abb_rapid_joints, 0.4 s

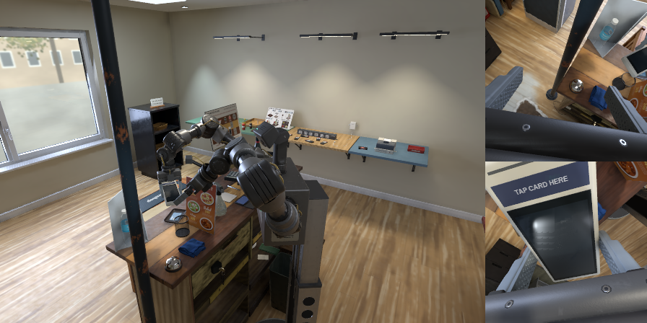R joints 126 15 -118 84 -70 41 50, 565 -137 310, -4 12 -99, -94 -33 0, 80. L joints 157 41 -102 134 -69 14 -6, 443 197 489, 69 -21 -70, -28 -96 0, 110. Torso joints 909. Base. Camera 278 1133 1001, -5 -92 -38, -100 6 0
T_ROB_R: MoveAbsJ [126.2,14.8,-118.0,83.8,-69.9,41.3,49.7], vmax, fine, tool0;
T_ROB_R: g_MoveTo 79.6;
T_ROB_L: MoveAbsJ [157.2,41.4,-101.6,134.1,-68.5,13.7,-6.4], vmax, fine, tool0;
T_ROB_L: g_MoveTo 110.0;
Set_torso [909.1];
Set_base [0.0,0.0,0.0];

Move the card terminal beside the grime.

T_ROB_R: MoveAbsJ [138.9,14.9,-125.2,84.9,-71.8,54.2,28.3], vmax, fine, tool0;
T_ROB_R: g_MoveTo 69.7;
T_ROB_L: MoveAbsJ [157.3,41.5,-101.6,134.4,-68.5,13.7,-6.2], vmax, fine, tool0;
